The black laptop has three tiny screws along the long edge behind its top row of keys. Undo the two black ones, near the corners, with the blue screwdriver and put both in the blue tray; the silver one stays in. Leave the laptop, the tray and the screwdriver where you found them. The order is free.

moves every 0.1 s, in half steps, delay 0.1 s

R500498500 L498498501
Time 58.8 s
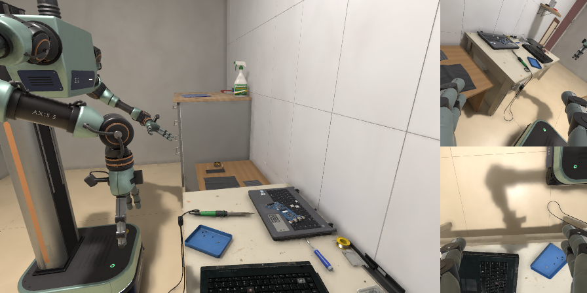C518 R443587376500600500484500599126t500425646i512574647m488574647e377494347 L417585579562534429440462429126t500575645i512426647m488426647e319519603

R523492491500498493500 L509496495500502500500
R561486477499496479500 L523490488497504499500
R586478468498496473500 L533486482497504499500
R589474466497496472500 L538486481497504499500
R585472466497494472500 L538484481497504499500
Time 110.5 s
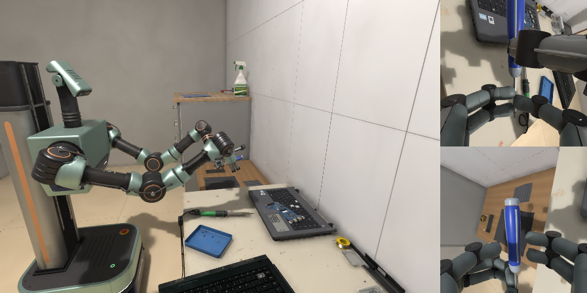C518 R517600510521563575537566434028t500477629i512522631m488523631e437600448 L503605505537566435486434426000t500508629i512494630m488493630e416611538

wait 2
R492484484498498501500 L498498501515530472500
R485470464496496505500 L500498500533558442500
R477468458496496505500 L499496498538568432500
R468472459496496505500 L497496499540570431500
R460484466497494507500 L498498501538568432500
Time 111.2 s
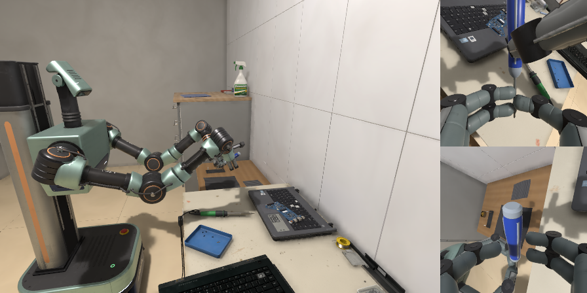C518 R514595503518565574537565434028t500477629i512522631m488522631e438599446 L503605505536566434436466431000t500508629i512494630m488493630e416610538

R454490467497494507500 L498498501540570431500
R449500475496494505500 L497498499540570431500
R450504479496494505500 L499496498537566435500
R468504489 L499498498523542460500
L498498501508514486500
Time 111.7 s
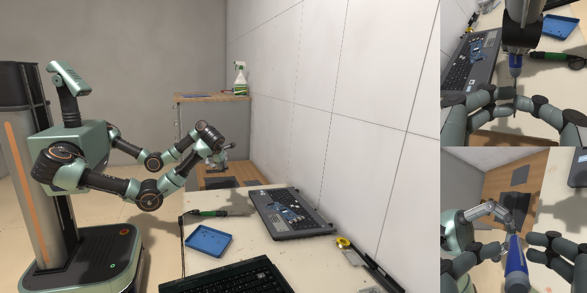C518 R501595496511568573536565433028t500477629i512522631m488522631e435607442 L503605505536566434408535485000t500508629i512494630m488493630e416610538

L498498501
hold
Rt500506500i500496500m500496500
Ri500495500m500495500
Rt500506500i500495500m500495500
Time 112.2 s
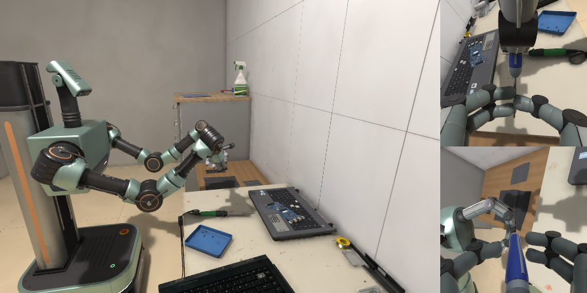C518 R501595496510568572536565434022t500481629i512520631m488520631e436606442 L503605505536566434408536485000t500508629i512494630m488493630e416610538

Ri500495500m500495500
Rt500502500i500495500m500495500
Rt500502500i500495500m500495500
Rt500503500i500495500m500495500
Rt500503500i500495500m500495500
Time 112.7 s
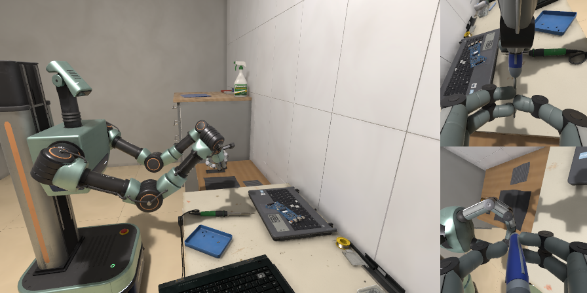C518 R501595496510568572536565434012t500484630i512513631m488514631e436606442 L503605505536566434408536485000t500508629i512494630m488493630e416610538

Rt500504500i500495500m500495500
Rt500499500i500495500m500500499
Rt500505496i500496497m500495497
Rt500512492i500491494m500490494
Rt500513491i500491493m500489493
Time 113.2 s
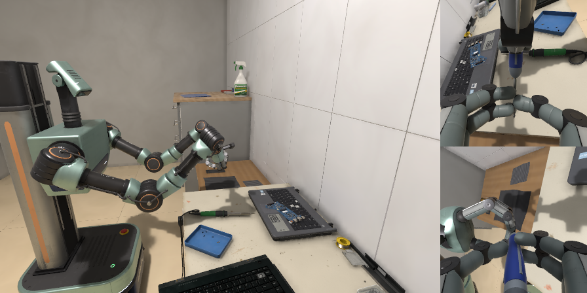C518 R501595496510568572536565433007t500486629i512509631m488511631e436606442 L503605505536566434408536485000t500508629i512494630m488493630e416610538

Rt500511493i500493495m500490494
Rt500512493i500493496m500488494
hold
Rt500511493
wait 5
Ri500495498m500487493
hold
hold
Lt500492495i500506496m500507496
Lt500499500i500501500m500501500
Lt500502500i500499500m500499500
Lt500503500i500497500m500497500
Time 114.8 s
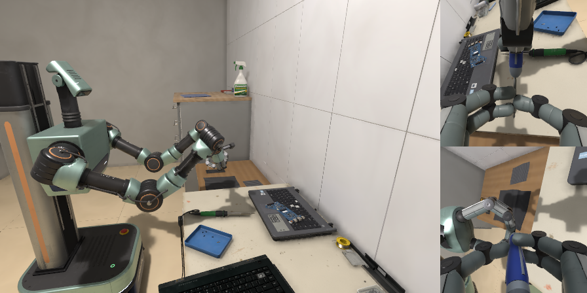C518 R501595496510568572536565433004t500488629i512507630m488512631e436606442 L503605505536566434408536485000t500508629i512494630m488493630e416610538

Lt500504500i500495500m500496500
Lt500508500i500490500m500491500
Rt500512493i500494497m500486492 Lt500511500i500487500m500486500
Lm500485500
Rt500512493m500484491 Lt500506501m500491501
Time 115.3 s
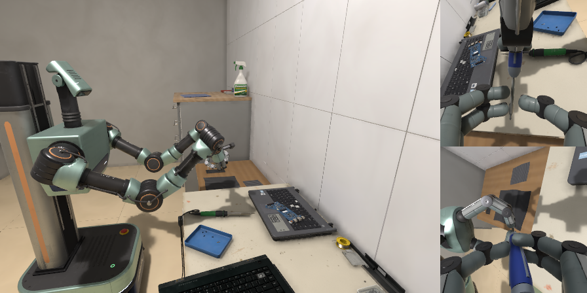C518 R501595496510568572537565433003t500489629i512506629m488512631e436606442 L503605505536566434408536485014t500516629i512486630m488485630e416610538

R497498499i500495498m500483490 Li500497501m500499501
Rt500512492
Ri500495498m500482489 Lm500503500
Rt500513492
Ri500495497m500481488
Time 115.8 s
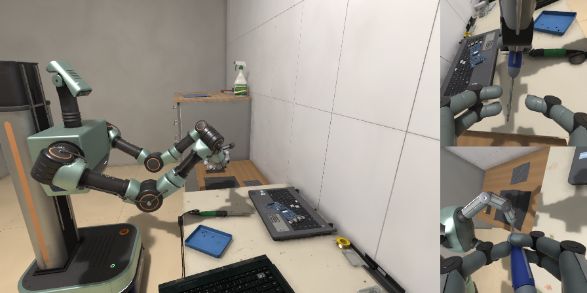C518 R501595496510568573537565434002t500489629i512504629m488512632e436606442 L503605505536566434408536485026t500522630i512479631m488479631e416610538

Rt500513491
Rt500514491i500494497m500481487
Rm500480487 L491482512
L480454533
Rt500514490m500480486 L471432548
Rt500515490m500479486 L467424553
Rm500479485 L467426553
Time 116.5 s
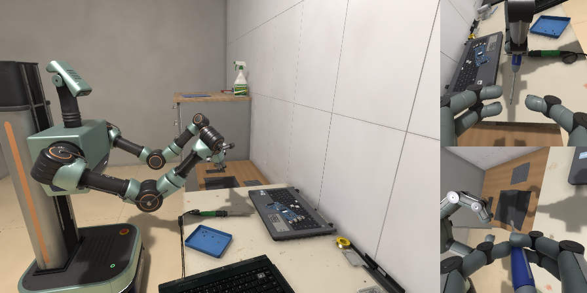C518 R501595496510568573537565434001t500489629i512503629m488512632e436606442 L499595513537566434408536485026t500522630i512479631m488479631e418608543

L469426552
L469428552
L469428552
L474442542
L488472519
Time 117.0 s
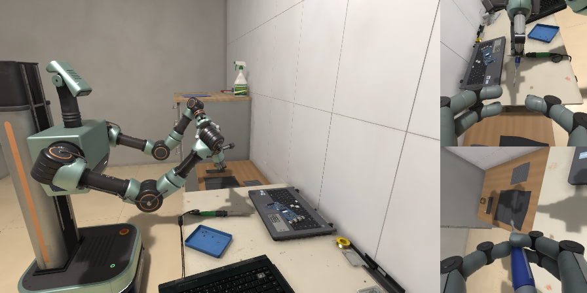C518 R501595496510568573537565434001t500489629i512503629m488513632e436606442 L491575528537566434408536485026t500522630i512479631m488479631e421598558

hold
Ri500496499m500478484 L499500498
hold
R510498489498506504500
R527502472493518511500
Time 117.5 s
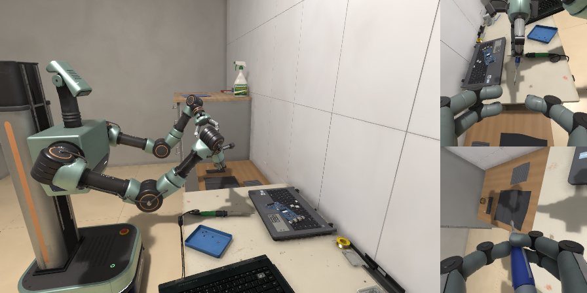C518 R501595496510568572536565433001t500489629i512503629m488512632e436606442 L491574529536566434408536485026t500522630i512479631m488479631e421598558

R539504457489528516500
R543504452487530517500
R541502449488530515500
R540504447488532515500
R539504445488532515500m500478483
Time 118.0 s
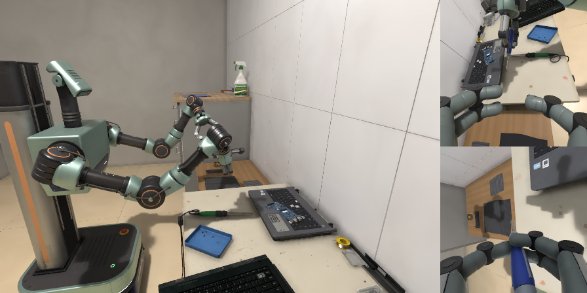C518 R512597484517577562508561421001t500489629i512503630m488512632e440600438 L491574528536566434408536485026t500522630i512479631m488479631e421598558

R536502445490532513500
R534502441490532513500
R532504441490532513500
R529504440490532513500
R527504437491534512500
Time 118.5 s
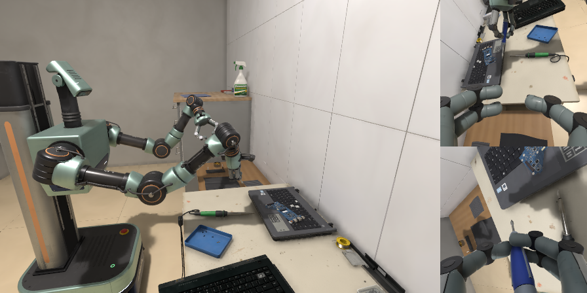C518 R523599466522586547473551419001t500489629i512503630m488512632e443592431 L491574528536566434408536485026t500522630i512479631m488479631e421598558

R526504435491534512500
R523506434491532512500i500497499m500477482
R520504434490532511500
R519506432490532511500
R516506431490534511500
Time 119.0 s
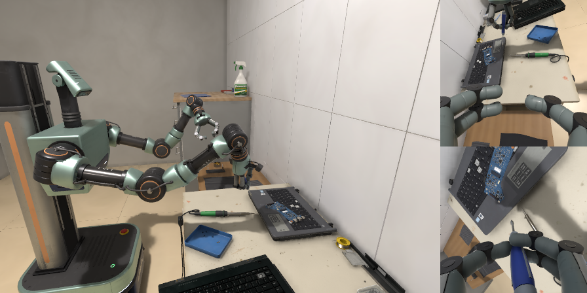C518 R529601450524591534446541427001t500489629i512503630m488512632e445587427 L491574528536566434408536485026t500522630i512479631m488479631e421598558

R513508429492534510500
R509508431492532510500
R508510429492532510500
R506510430491534508500
R503510428491534508500
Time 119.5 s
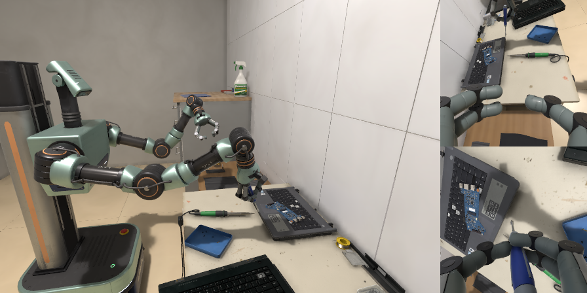C518 R532604428523596518420529447001t500489629i512503630m488512632e446580420 L491574528536566434408536485026t500522630i512479631m488479631e421598558

R499510430492532510500i500498500m500477481
R497510427491534508500
R494510429493534507500
R491514428493534507500
R489512429491532508500
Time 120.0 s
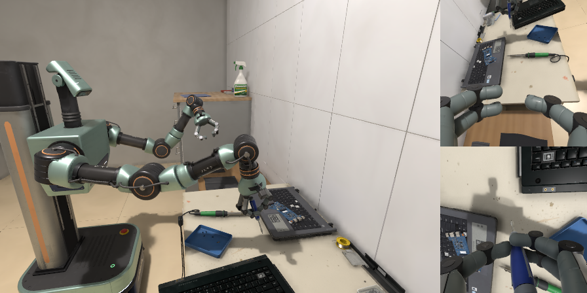C518 R531608408518598505406519473001t500489629i512503630m488512632e446577414 L491574528536566434408536485026t500522630i512479631m488479631e421598558

R488510430491532508500
R489506448494524506500
R493504476497512502500
R497498495
Rm500477480
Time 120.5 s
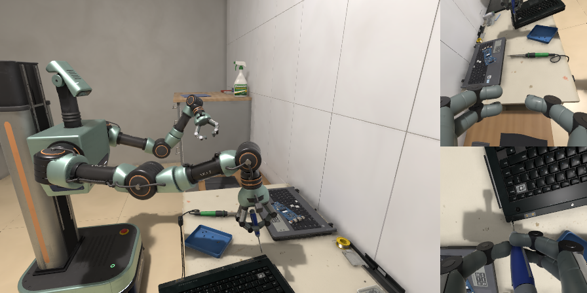C518 R529610397514599498402514489001t500489629i512503630m488512632e445574410 L491574528536566434408536485026t500522630i512479631m488479631e421598558

R497496502
hold
R497500502
R497508502
R495514503
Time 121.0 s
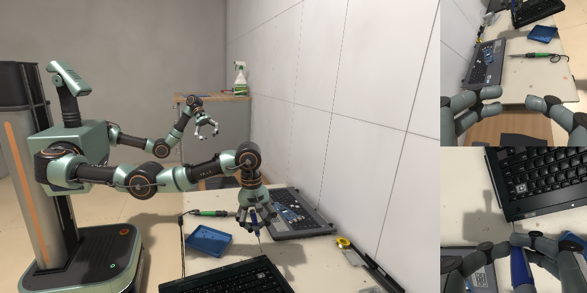C518 R530611397514599498402514489001t500489629i512503630m488512632e446575410 L491574528536566434408536485026t500522630i512479631m488479631e421598558

R497512502
hold
R496496500t500514491i500499501m500476479
hold
hold
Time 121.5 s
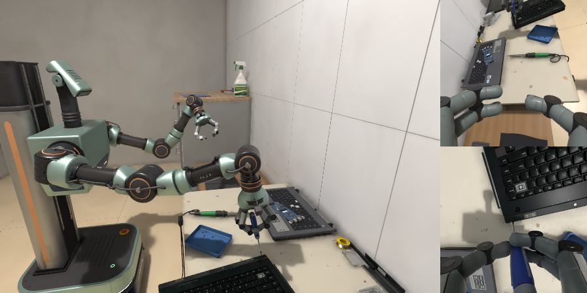C518 R529613397514599498402514489001t500489629i512503630m488512632e445577410 L491574528536566434408536485026t500522630i512479631m488479631e421598558

hold
hold
hold
R497496502
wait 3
R496500500
R497502499
R497504499m500476478
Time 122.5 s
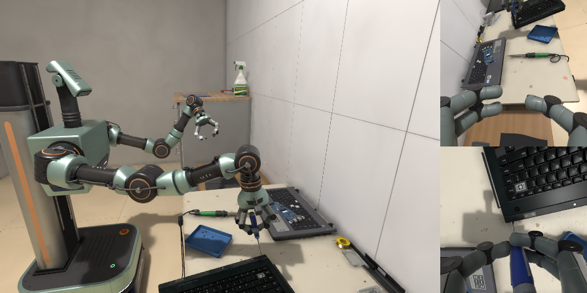C518 R529613397514599498402514489001t500489629i512503630m488512632e445578410 L491574528536566434408536485026t500522630i512479631m488479631e421598558

R497504499
R497506499
R498504501
R497498502i500500501m500477479
hold
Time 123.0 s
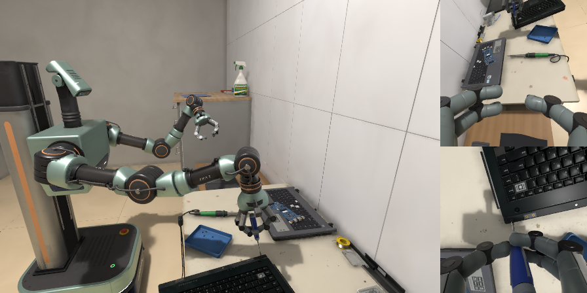C518 R529614397514599498402514489001t500489629i512503630m488512632e445578410 L491574528536566434408536485026t500522630i512479631m488479631e421598558

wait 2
Rm500476477
R497496499
R497494499
R497490499m500477478
R498490501
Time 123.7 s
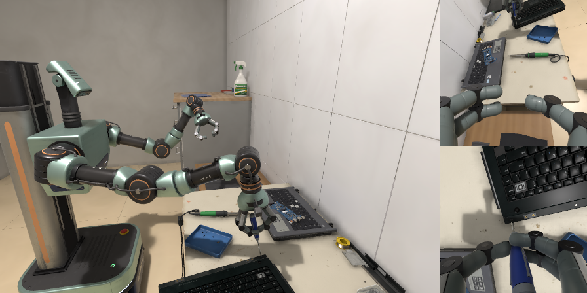C518 R529614397514599498402514489001t500489629i512503630m488512632e445578410 L491574528536566434408536485026t500522630i512479631m488479631e421598558

R499492498
R501496497
hold
hold
hold
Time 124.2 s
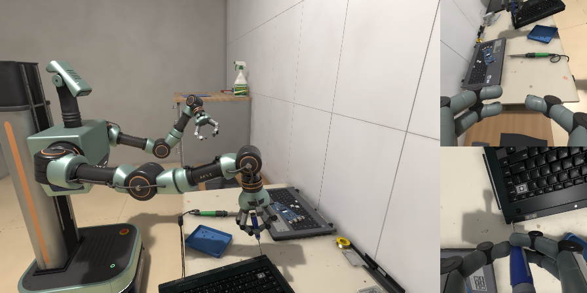C518 R530613397514599498402514489001t500489629i512503630m488512631e445575410 L491574528536566434408536485026t500522630i512479631m488479631e421598558

R497498502
R497500502
R497502502
R497502502
R497502502
R496502500
R496502500
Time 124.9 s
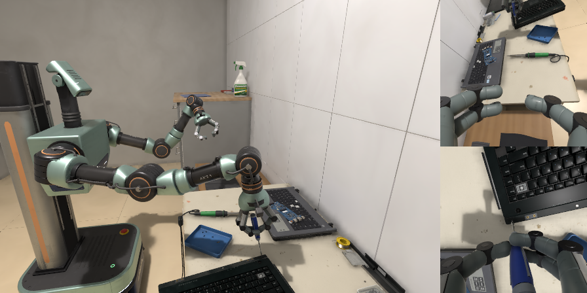C518 R530614397514599498402514489001t500489629i512503630m488512631e445576410 L491574528536566434408536485026t500522630i512479631m488479631e421598558

R497504499
R497498499
Rt500514492i500501502m500476477
hold
hold
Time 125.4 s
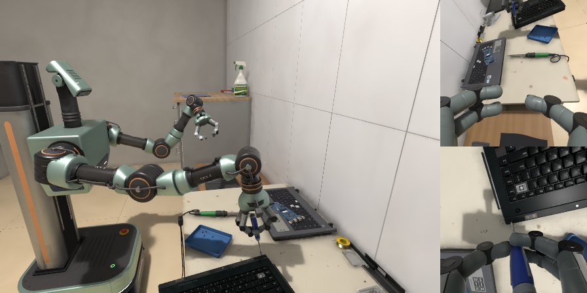C518 R530614397514599498402514489001t500489629i512503630m488512631e445577410 L491574528536566434408536485026t500522630i512479631m488479631e421598558

Rm500477478
hold
R497498502
R497500499498486501500
R494502499496470500500
R493502497496462500500
R496504498494462501500
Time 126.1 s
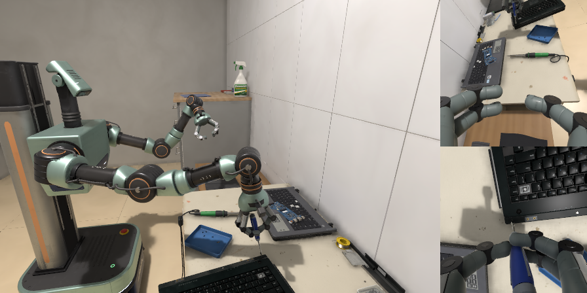C518 R530614397515599498404514475001t500489629i512503630m488512631e445577410 L491574528536566434408536485026t500522630i512479631m488479631e421598558

R496504498494462501500
R497502499494460501500
R496504498494460501500
R496504498494460501500
R495504496496462500500
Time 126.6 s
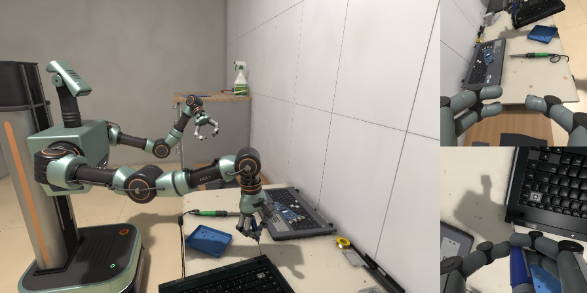C518 R529614396514599498420510441001t500489629i512503630m488512631e445578410 L491574528536566434408536485026t500522630i512479631m488479631e421598558

R496504498496462500500
R499504498497474502500
hold
R497504499
hold
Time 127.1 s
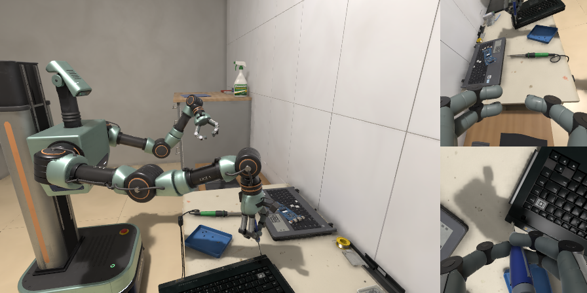C518 R529614396514599498434508425001t500489629i512503630m488512631e445577409 L491574528536566434408536485026t500522630i512479631m488479631e421598558

hold
hold
hold
R498506501
R500508500
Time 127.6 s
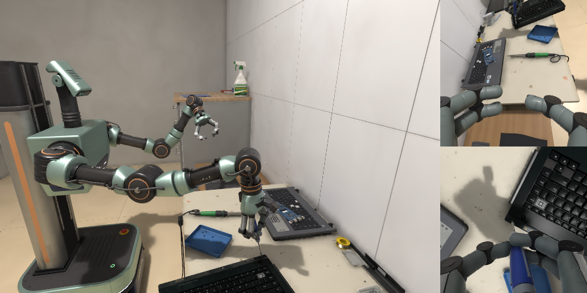C518 R529614396514599498435508425001t500489629i512503630m488512631e445577409 L491574528536566434408536485026t500522630i512479631m488479631e421598558

R502510499
R502510499498498501500t500513493i500501503m500477479
R500510500497484499500
R499512498496472500500
R498512497497478502500
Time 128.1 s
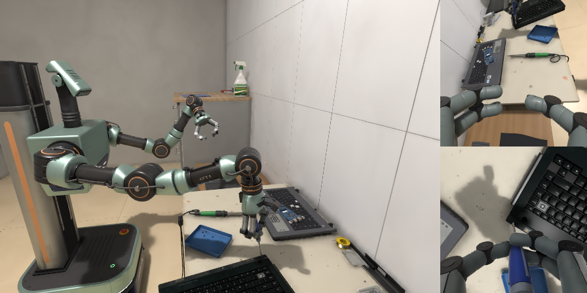C518 R530614395515599498443507418002t500489629i512503630m488512631e445576410 L490574529536566434408536485026t500522630i512479631m488479631e421598558

hold
hold
R497512499500498500500
R499516498498484501500
R499520498497468502500
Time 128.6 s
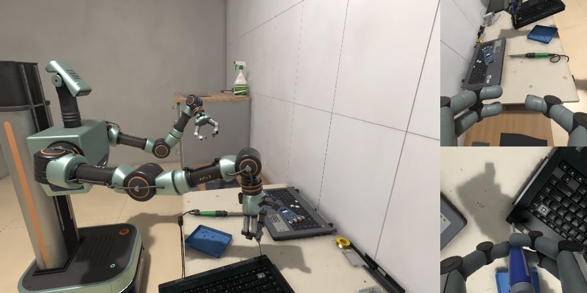C518 R530614395515599498450506413002t500489629i512503630m488512630e445576409 L490574529536566434408536485026t500522630i512479631m488479631e421598558

R499522498494462501500
R500524500492460502500
R502526499493460504500t500516489i500491492m500482492
R499526498495460503500
R499526498495462503500
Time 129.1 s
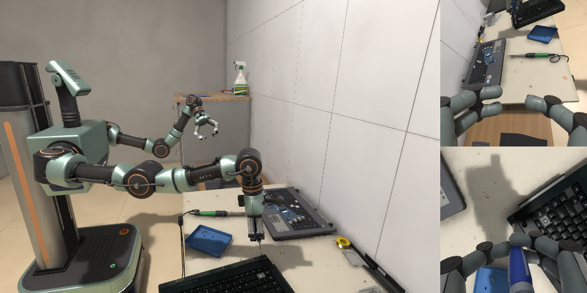C518 R530614395515599497484500401001t500489628i512503629m488513630e445575410 L490574529537566434408536485026t500522630i512479631m488479631e421598558

R501526497495460503500
R502526499495458503500
R502528499494460501500
R502528499494460501500
R503526501495460503500
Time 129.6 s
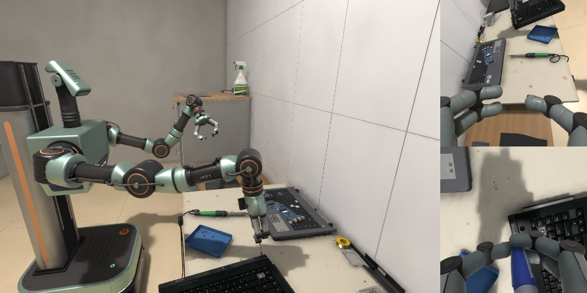C518 R530615395515599497517495402001t500490627i512503628m488513631e445574410 L490574529536566434408536485026t500522630i512479631m488479631e421598558

R503526501495460503500
R501528502494458501500
R500528500496458500500
R500528500497460502500
R501528502495460503500
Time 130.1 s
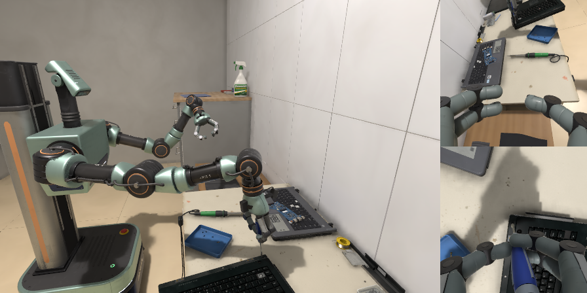C518 R531615394515599497551490415001t500490627i512503628m488513631e445573410 L490574529536566434408536485026t500522630i512479631m488479631e421598558

R501528502495460503500
R501528502495460503500
R501528502495460503500
R501530502495458503500
R501530502495458503500
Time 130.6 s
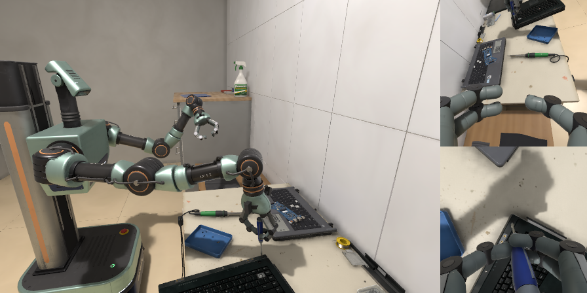C518 R531615394515599496580486442001t500490627i512504628m488513631e446571410 L490574529537566434408536485026t500522630i512479631m488479631e421598558

R501528502495458503500
R499528503497460502500
R499530503498460504500
R499530503496458505500
R498528504495458503500
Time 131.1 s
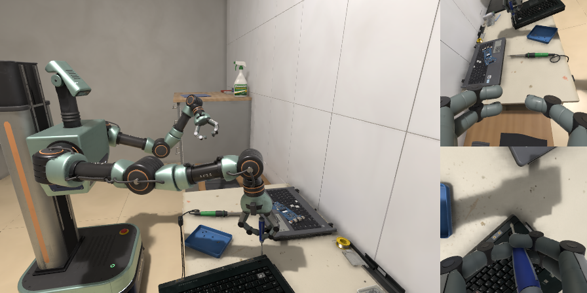C518 R532615394515599497595485471001t500490627i512503627m488513631e446571410 L490574529536566434408536485026t500522630i512479631m488479631e421598558

R498528504495458503500
R499528503496458505500
R498530504496458505500
R496530505495460503500
R498530504496462505500
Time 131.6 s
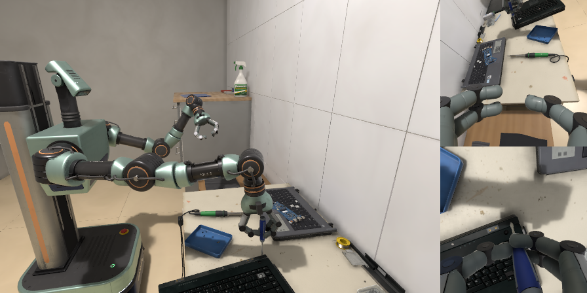C518 R532615395516599496598484508001t500490627i512503627m488513631e446568410 L490574529537566434408536485026t500522630i512479631m488479631e421598558

R498530504499474506500
hold
hold
R494530501502496503500
R493532504499482503500
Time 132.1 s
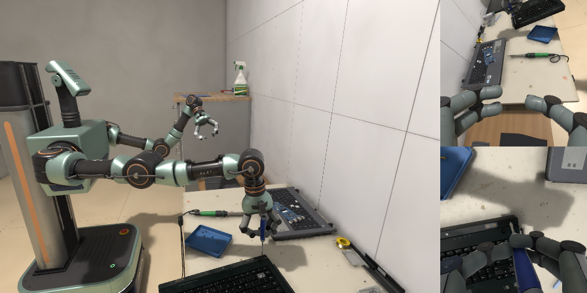C518 R532615395516599496596485523001t500490627i512504627m488513631e446566410 L490574529536566434408536485026t500522630i512479631m488479631e421598558

R494532506496468505500
R494534506494462506500
R494534506494458506500
R495534503495460508500
R495534503495460508500t500513493i500492497m500481490
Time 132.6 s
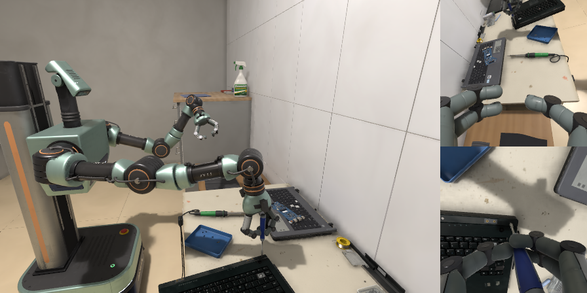C518 R533615396516599496584489554000t500491626i512503626m488514632e446568411 L490574529536566434408536485026t500522630i512479631m488479631e421598558

R493534504494460506500
R492534502494460506500
R492536502494460506500
R494536501495460508500
R493536500495460508500
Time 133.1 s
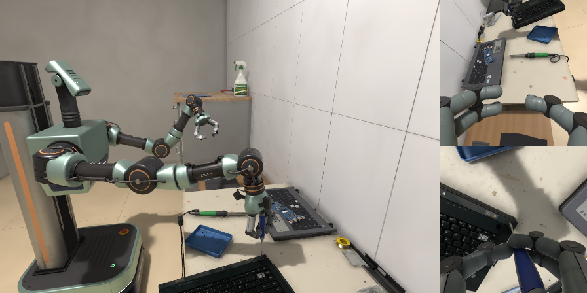C518 R533615397517599495561493579000t500491626i512503626m488514632e446571411 L490574529536566434408536485026t500522630i512479631m488479631e421598558

R490536499494460506500
R490536499494462506500
R490536499494464506500
R492536498497478507500
hold
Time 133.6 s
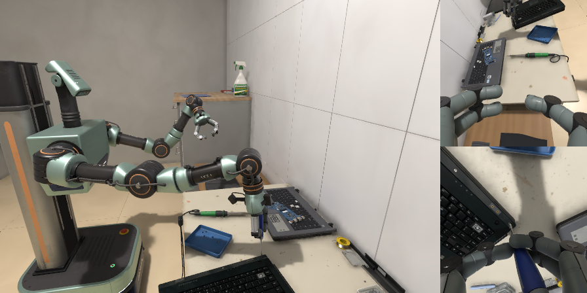C518 R532615398517598495531499595000t500491626i512503626m488514632e446575412 L490574529536566434408536485026t500522630i512479631m488479631e421598558

R494536494500498507500
hold
hold
R492534495500498504500
R491530496497486507500
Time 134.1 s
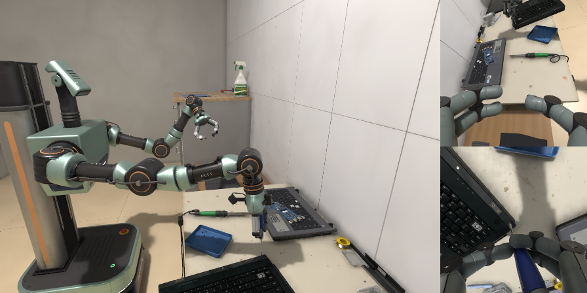C518 R532615398517599495529500596000t500491626i512503626m488514632e446574412 L490574529536566434408536485026t500522630i512479631m488479631e421598558

R488524496494470506500
R489522497494462506500
R491518496494462506500
R489516497493462507500
R489516497493464507500
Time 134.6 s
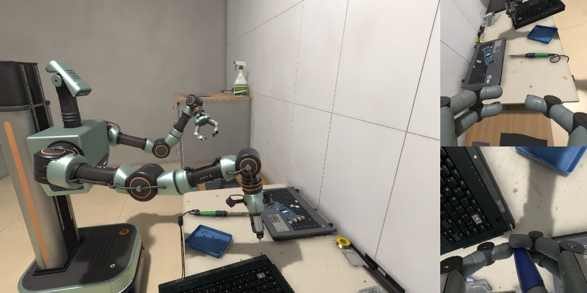C518 R531615398516599495497506600000t500491626i512503627m488513632e445578412 L491574529536566434408536485026t500522630i512479631m488479631e421598558

R492516498496478505500
hold
hold
R494514490
R495514484499494506500
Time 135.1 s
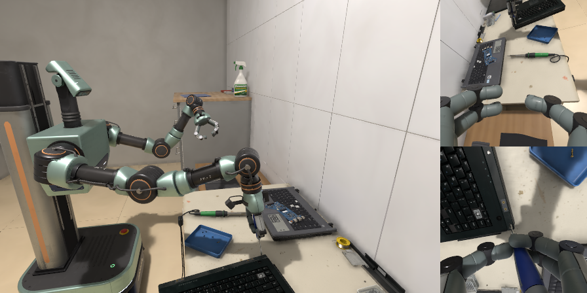C518 R531615398516599494487508599000t500491626i512503627m488513632e445579412 L490574529536566434408536485026t500522630i512479631m488479631e421598558

R494516487494460506500
R492516491488426507500
R491518494484410508500
R491518494482404509500
R493518493482404509500
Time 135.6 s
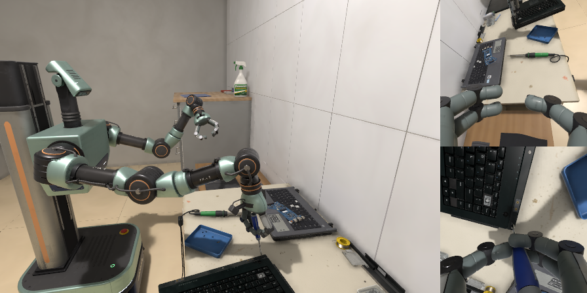C518 R530615397516599495437515576000t500491627i512502628m488513632e445579411 L490574529536566434408536485026t500522630i512479631m488479631e421598558

R495516491484412508500
R496516493487444506500
Rt500514491i500492495
R497516495
hold
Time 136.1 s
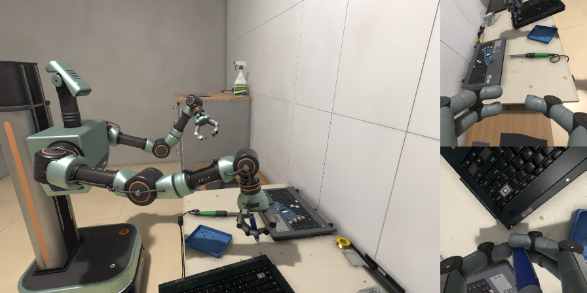C518 R530615396516598494407517533000t500491627i512502628m488514632e445580411 L490574529536566434408536485026t500522630i512479631m488479631e421598558

R496514493
R498502492
R499490494498508501500
R497488495506544499500
R496492498511582495500t500515490i500492494m500480488
